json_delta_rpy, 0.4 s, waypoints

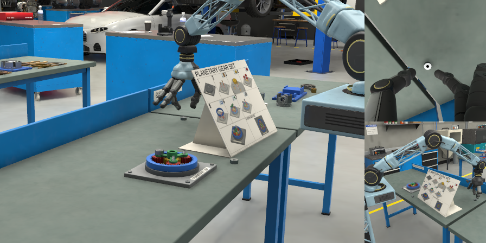R 864 -261 926, 0 0 -100, 44 90 0, 45, tips 0 -35 176, 30 122 160, 0 33 178, -30 122 159. Camera -345 1546 1351, 55 -81 -22, -82 -57 3

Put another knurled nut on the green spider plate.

{"arm": {"position": {"x": 5.1, "y": 6.4, "z": -37.9}, "rotation": {"roll": -0.1, "pitch": -0.1, "yaw": 0.0}, "grip": 0.23, "thumb": {"thumb_x": 0.0, "thumb_y": 5.0, "thumb_z": 0.0}, "index": {"index_x": 0.0, "index_y": 3.0, "index_z": -3.0}, "middle": {"middle_x": 0.0, "middle_y": -5.0, "middle_z": 0.0}, "ring": {"ring_x": 0.0, "ring_y": 2.8, "ring_z": -2.6}}}
